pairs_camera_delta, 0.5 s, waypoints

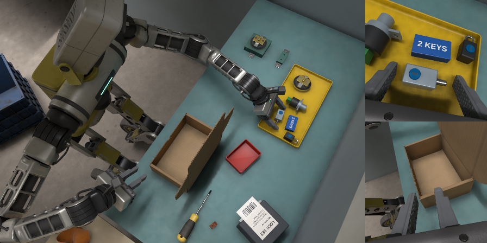R -134 161 919, 57 -31 76, 74 61 -30, 26. L 374 -18 1174, 66 55 50, -42 83 -36, 84. Base. Camera 1099, -3 -41 -91

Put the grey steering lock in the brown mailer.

R: position x=+0 y=+0 z=+0 | L: position x=+0 y=+0 z=+0 rotation rx=+0.0 ry=+0.0 rz=-0.1 grip=-35 | base forward=+0 left=+0 turn_left=+0.0
